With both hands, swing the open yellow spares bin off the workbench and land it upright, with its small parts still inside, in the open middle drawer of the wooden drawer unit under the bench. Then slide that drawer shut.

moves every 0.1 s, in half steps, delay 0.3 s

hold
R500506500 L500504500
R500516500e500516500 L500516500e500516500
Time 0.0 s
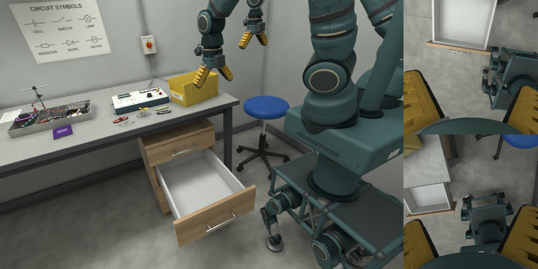C532 R559543514500600500590500544087e632470479 L507558430500600500590500544087e555457384

R500524500e500526500 L500524500e502526499
R500520500e502522499 L500520500e503522498
R500506500
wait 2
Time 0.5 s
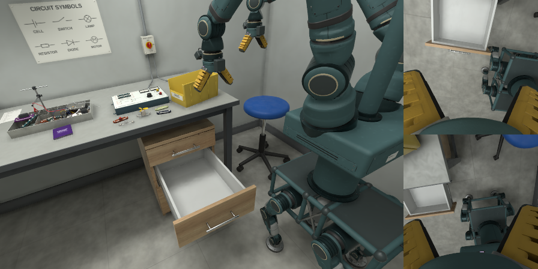C532 R559548514500600500590500544087e632474479 L507562430500600500590500544087e555461384

hold
L500500500
R494502501501492502487 L497500511499492498487
R474510508502470508500 L485502538498470492500
R457516513503452514474 L475504565498452488474
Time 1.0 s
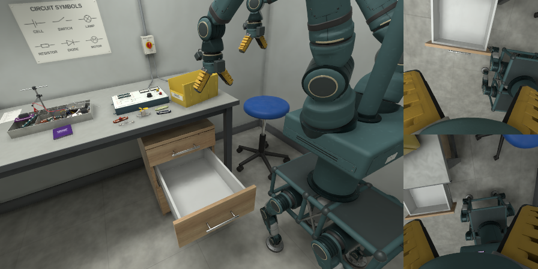C532 R559547514500600500590500544087e632474479 L507562430500600500590500544087e555461384

R447518516503444517500 L469506580497442486500
R448518513503438517486 L471504583498438485487
R449518515504438519500 L470506581498438485500
R447518516504438519500 L470506581497438486500
R447520516504440519500 L470506581497438486500
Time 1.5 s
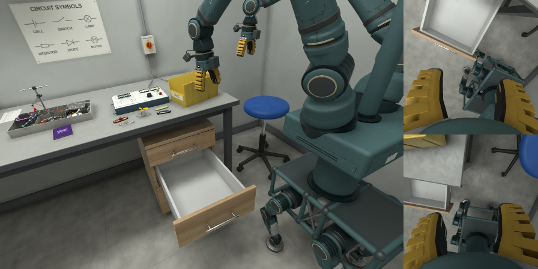C532 R548551516488599500563508578052e629479485 L501562447511599500563493578052e543465396

R446520514504440519500 L470504581498440485500
R446518514504438519500 L469504582497438483500
R448518513504438519500 L470504581498438485500
R449520515504438519500 L472506580498438485500
R446520514504438519500 L470504581498436485500
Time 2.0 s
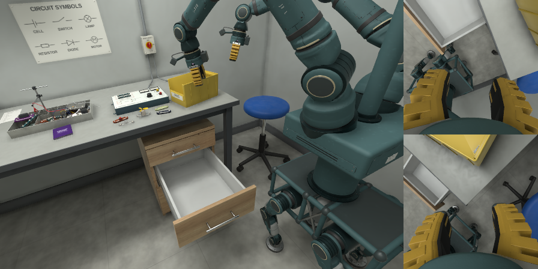C532 R533556521474596491507511599052e623492495 L492564469524597507507491599051e531475412

R446520514504438519500 L469506582497438486500
R451518514505442518500 L470504577497442486500
R455516514504448516500 L474504568498448488500
R464512509502460512500 L481504552500460491500
R483508503501480506500 L491502526500480496500
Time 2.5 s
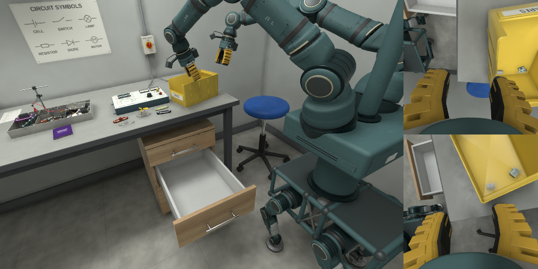C532 R520561525467592477451504587052e612512500 L484565491530593520451497587051e525486427

L498498505
hold
hold
R499500503
R500500500 L500502500
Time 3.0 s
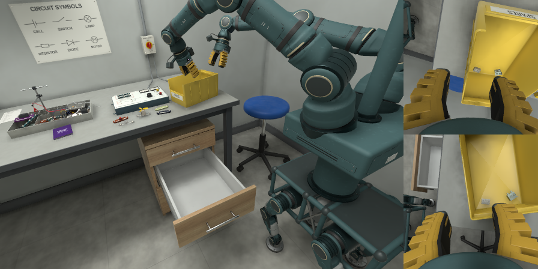C532 R515563526467590472436500577052e604522497 L482565498530592525436500577051e524489431

R494522490 L506522503
R485550478500502500488 L516550507500502500489
R481558479 L519560512
R481550483500502500470 L517552513500500500471
R487536489 L512536509
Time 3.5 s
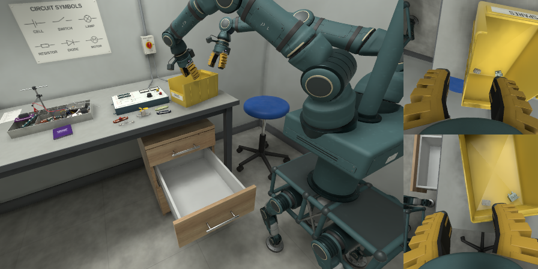C532 R514568523467590472436500577052e604523497 L483570499530592524436500577051e523491432

R492522493 L509524504
R496512498 L504512502
R499504498 L501504502
hold
R500498500500500500476 L500500500500500500476
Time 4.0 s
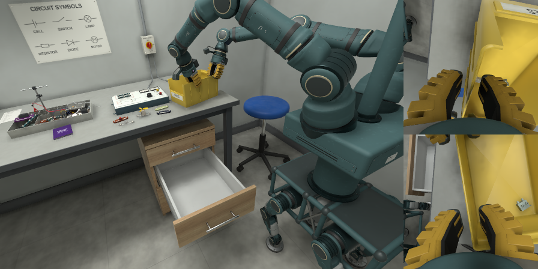C532 R510577521466590472437500578024e602527496 L486580501530592524436500577024e522494435

L500500500
hold
hold
hold
hold
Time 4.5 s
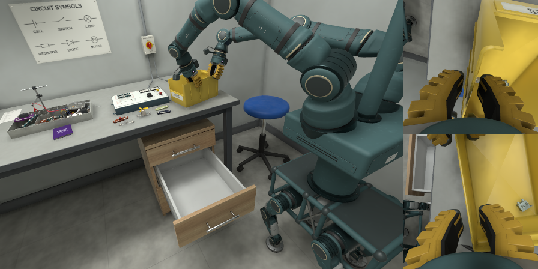C532 R510577521466590472437500578008e602527496 L486580501530592524436500577002e522494435

R500500500500500500500 L500500500
R500490500 L500490500
R500478500 L500476500
R499462498 L502460499
R499456498 L500454500
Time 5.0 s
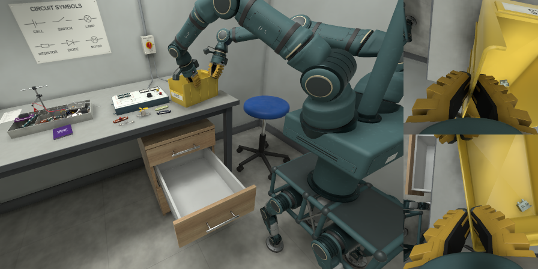C532 R510576521466590472437500577001e602527496 L486579501530592524436500577001e523493435

R499468498 L501466502
R500486500 L501486502
hold
hold
R504486466 L505486468503502501500
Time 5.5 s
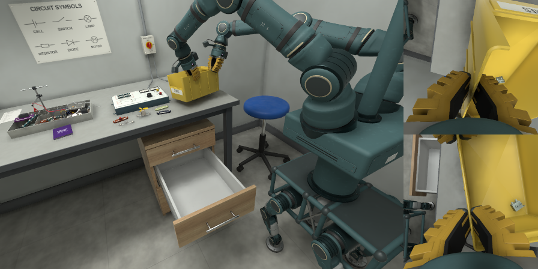C532 R510568521466590472437501578001e602524495 L486571501530592524436500577001e524490433

R508474433501500502500 L507474436503504501500
R511466406504500502500 L511466411
R513470398504500502500 L512470404501504502500
R512480392501500502500 L511482397501504502500
R514488391501500502500 L513488394504504502500
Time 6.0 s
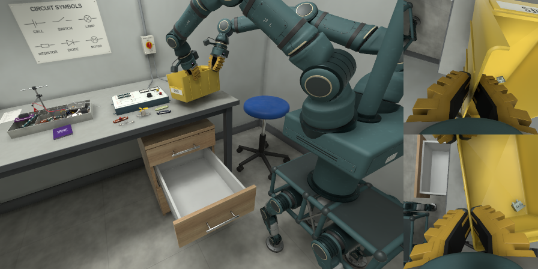C532 R512564509465590474438499579001e609511496 L487567489530592525437499577001e527483424

R512496387501500502500e516450475 L512496392
R513500389503500501500e508456470 L512500392501504502500
R512500387503500501500 L512502392501504502500
R513500389504500502500 L514500391
R511500390 L513500394501504502500
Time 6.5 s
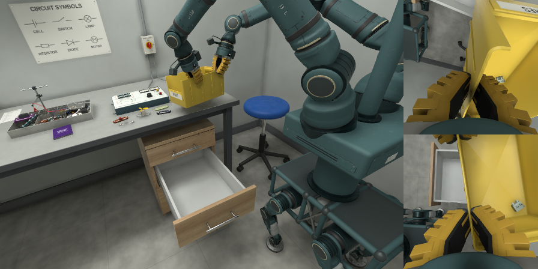C532 R515561482464590476440497580001e614497491 L490564463529592526438497579001e532474409

R511504390501500502500 L513504394503504501500
R510516393501500502500 L512516396503504501500
R511530395503500501500 L511532397
R508554413503500501500 L509556414501502502500
R505578433 L507578436501502502500
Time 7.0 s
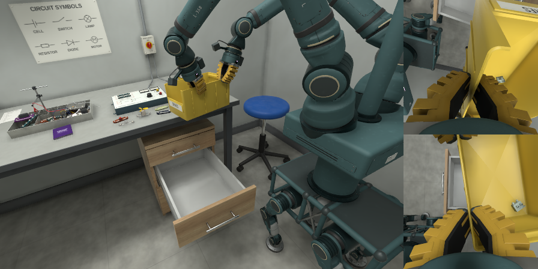C532 R519563449462590478442495581001e613484476 L493566431528592527441494580001e540467392

R503596457501498502500 L507598459
R502604478 L504606479
R498610492 L502612492
R497610499 L500610500
R498612501 L501612502
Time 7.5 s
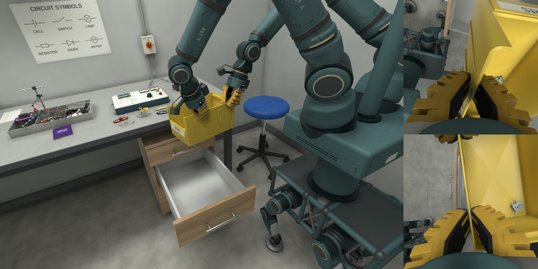C532 R521582434461590480443494582001e605486466 L495584416527592527441493581001e534471392

R498610501 L501612502
R498612501 L503612501
R498612501 L503614501
R498612501 L501612502
R498610501 L501610502
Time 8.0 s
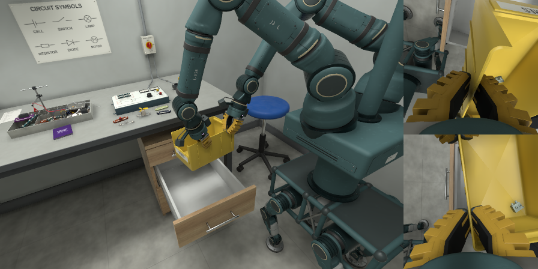C532 R521615433461590479442494582001e590505461 L495617415528592527441494581001e512493398

R498612501 L503614501
R498612501 L503614501
R498610501 L501612502
R498612501 L503612501
R498614501 L503614501
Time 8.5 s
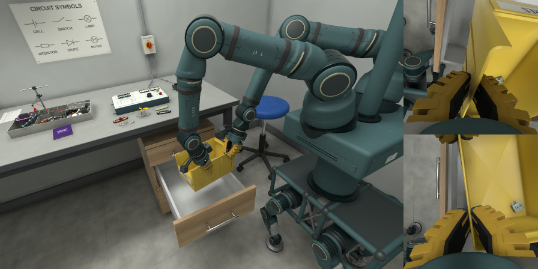C532 R521645433461590479442494582001e581529458 L495648415528592527442494581001e499520398

R498610501 L503610501
R498602501 L503602501
R499588503 L502590503
R499570503 L502572503
R498552501 L503552501
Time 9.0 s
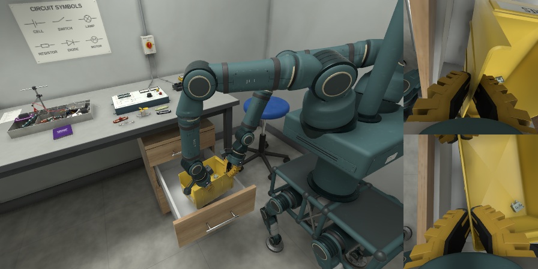C532 R521674433461590479442494582001e580558457 L495677415528592527441494581001e496548397

R500538500 L503540501
R501528502 L503530501
R498514501 L501516502
hold
hold
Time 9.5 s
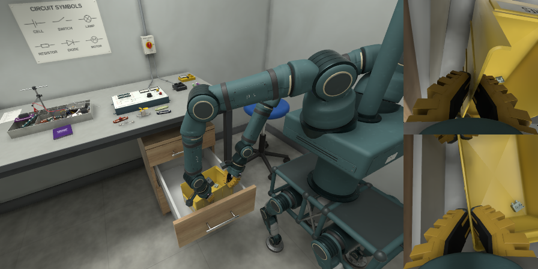C532 R521688433461590480442494581001e583572457 L495690415528592527442494581001e497561398

R500502500500500500510 L501502502500500500510
hold
hold
hold
hold
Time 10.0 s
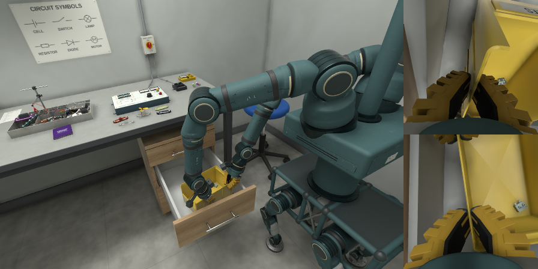C532 R521689433461590480442493581001e584574457 L495692415528592527442494581001e497564398

hold
R498482501 L499480498
R498444501 L499442498
R505412504 L502412496504500502500
R519400512 L511402491509496504500
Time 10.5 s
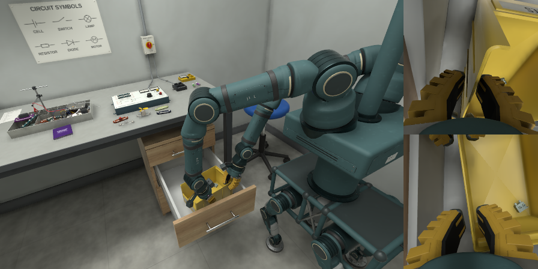C532 R521688433461590480442493581018e583573457 L495690415528592527442494581018e497562398

R534406524500500500540 L518416483517492506482
R551420538500500500540 L526446476525488511500
R564436549501500497540 L532474471529486515500
R574454557501500497540 L532490468532484516500
R582462564500500500540 L532498468532484516500
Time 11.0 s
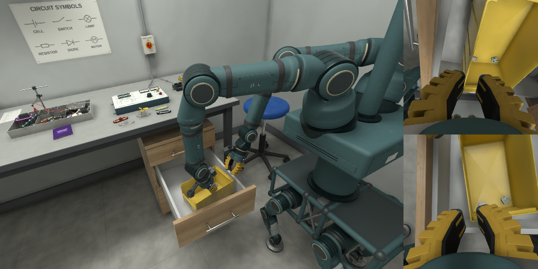C532 R527664439460589480442493581018e580543460 L499669412520590539438481576018e498542378

R586468562500500500538 L531502469532484516500
R585470564 L531504469532484516500
R581470562e535456554 L533504470532484516500
R581468562e539460556 L533504470532484516500
R580468560e544462558 L532504468532484516500e621564425
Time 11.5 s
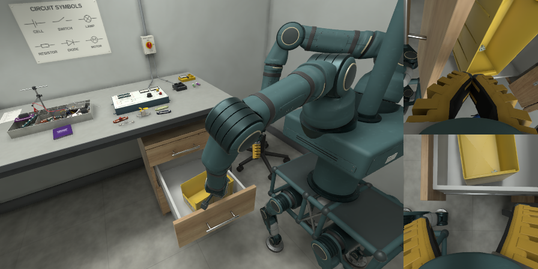C532 R549653455461590481442492581087e586527472 L508668404501576565434452557000e519555336

R574472557e545468555 L532506468532484516500e614562442
R563478547e540474546 L536512470532484516500e578548467
R541484532e529482532 L532524471529484515500e542544492
R518494515e513492515 L527544471527486515500e532560507
Re503500505 L523568480523488512500e515576526
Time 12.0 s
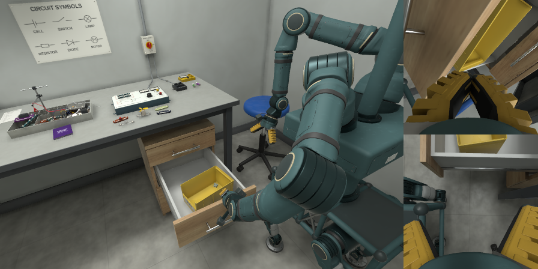C532 R570645470461590480443492581087e597517486 L517669396480552583437428529000e547571318

L511592496e480584550
R500500500 L493586520e455572562
Re499498498 L477554548500500500500e448546559
L465522568e459528546
L460508583e469522538
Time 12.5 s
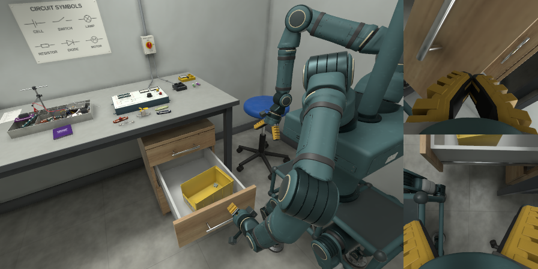C532 R572644472461590480442493581087e599516488 L521688393469536588441420512000e546590327

L454502593
L450500602
L449500605
L452500601
L450500602
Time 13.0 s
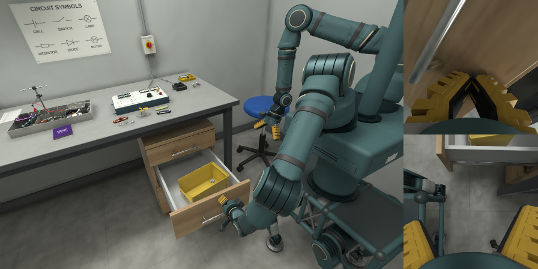C532 R572644472461590480442493581087e599516488 L510691415469536588441420512000e537596339

L452500601
L451500599
L452498601
L452498601
L452500601
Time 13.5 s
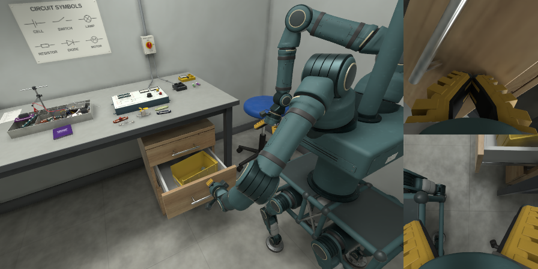C532 R572644472461590480442493581087e599516488 L497691442469536588441420512000e529603355

L451500599
L451500599
L455500595
L460500583
L468500569
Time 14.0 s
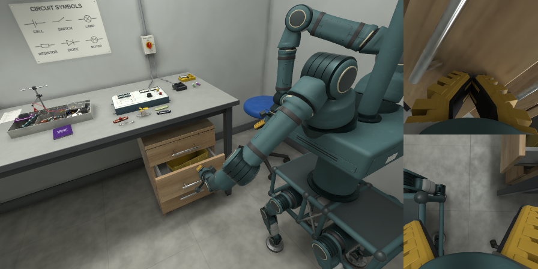C532 R572644472461590480442493581087e599516488 L484691469469536588441420512000e522608378

L473498554
L482500540
L486500528
L492502518
L495500507
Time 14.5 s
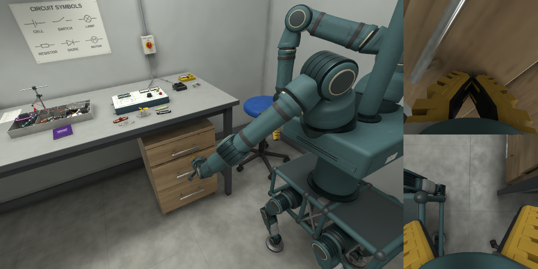C532 R572644472461590480442493581087e599516488 L475691487469536588441420512000e520608399

hold
hold
L517492465
L534480430
L539468411
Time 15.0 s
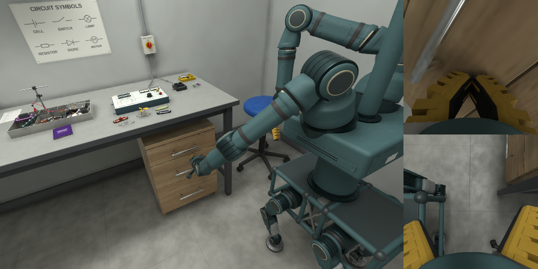C532 R572644472461590480442493581087e599516488 L474691489469536588441420512000e520608402

L542458412500500500540
L543448414500500500540
L539438418502502499540
L535440427502502499540
L530448439500500500540
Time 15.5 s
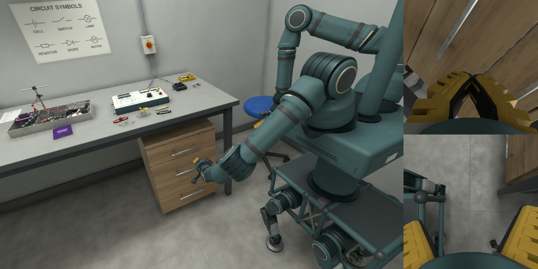C532 R572644472461590480442493581087e599516488 L484682468468537587441420512000e523605369

L518466462501500502540
L508486486501502502540
L503498501500502500526
L500500500
R500500500
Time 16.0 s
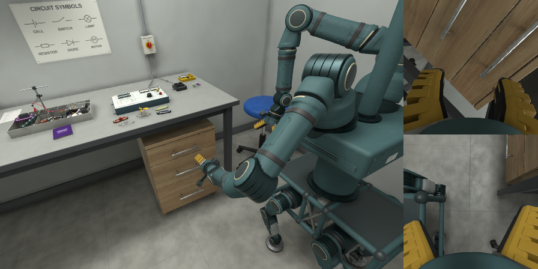C532 R572644472461590480442493581087e599516488 L490671455469536588441420512083e529600351

hold
hold
hold
hold
hold
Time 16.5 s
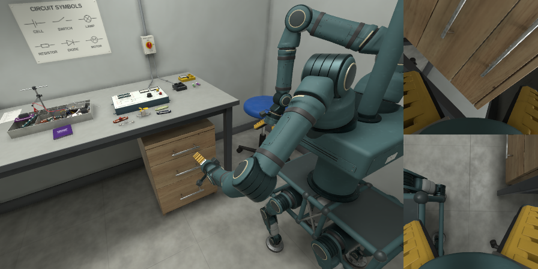C532 R572644472461590480442493581087e599516488 L490671455469536588441420512087e529600351

hold
hold
hold
hold
hold
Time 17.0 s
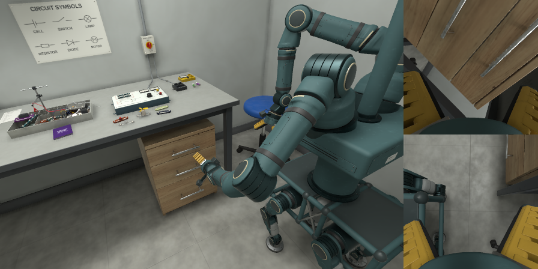C532 R572644472461590480442493581087e599516488 L490671455469536588441420512087e529600351

done
